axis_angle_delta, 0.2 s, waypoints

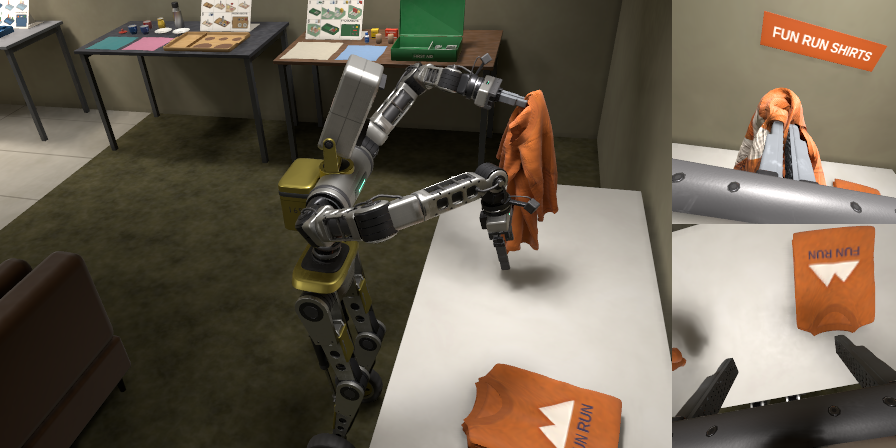R 544 -200 1209, 25 0 -97, 0 -100 0, 110. L 537 178 1436, 97 -8 -23, -8 -100 1, 5. Base. Camera 573 -1414 2133, -30 77 -57, 95 31 -9

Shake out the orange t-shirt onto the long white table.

right position: 0.0 0.0 0.0; rotation: -0.26 0.96 0.01 0.3
left position: 0.0 0.0 12.3; rotation: -0.02 1.00 0.00 0.6; gripper: 0.0
base: 0.0 0.0 0.0
